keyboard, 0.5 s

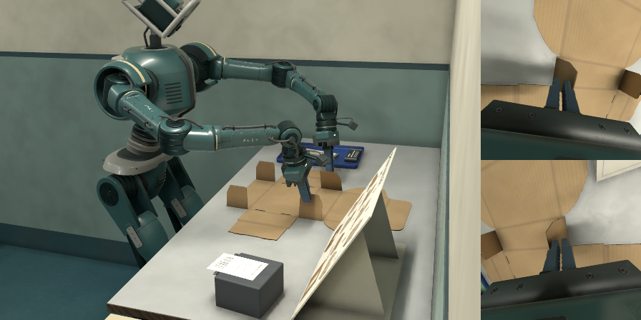R 172 628 1458, 26 95 16, -36 25 -90, 6. L 271 626 1679, 5 95 -31, -44 -26 -86, 7. Base. Camera 699, -1 33 94, 100 3 0

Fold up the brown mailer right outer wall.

R> a88 r5 w40 k11 e2 j2 z39 L> a47 r37 w14 i5 e22 l5 z63
